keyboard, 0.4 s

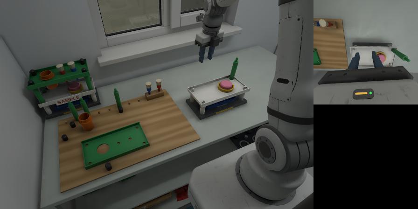R 198 443 758, -2 100 5, 88 0 48, 38. Base. Camera 674, -3 69 72, 100 5 0

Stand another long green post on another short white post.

> a92 f10 s20 i2 q4 j1
